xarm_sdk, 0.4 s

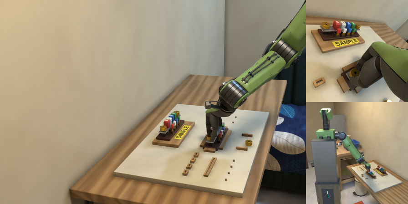R 274 -493 889, 6 -8 -99, -50 -87 4, 10, tips 16 29 125, 15 64 126, 7 45 64, -10 42 58. Base. Camera 1256 348 1491, -61 -71 -34, -75 66 -5
arm.set_servo_cartesian([273.8, -493.0, 889.1, 177.6, -5.7, -29.7])
arm.set_gripper_position(89)
arm.move_thumb(16.2, 29.2, 124.6)
arm.move_index(15.1, 63.5, 125.8)
arm.move_middle(6.7, 44.9, 64.1)
arm.move_ring(-9.9, 42.3, 57.7)
base.move(0.0, 0.0, 0.0)

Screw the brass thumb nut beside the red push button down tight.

arm.set_servo_cartesian([275.0, -493.6, 889.0, 178.2, -0.3, -7.6])
arm.set_gripper_position(111)
arm.move_thumb(16.2, 27.0, 124.6)
arm.move_index(15.0, 65.8, 125.8)
arm.move_middle(6.6, 45.0, 64.4)
arm.move_ring(-9.9, 42.4, 57.3)
base.move(-0.1, 0.0, 0.0)
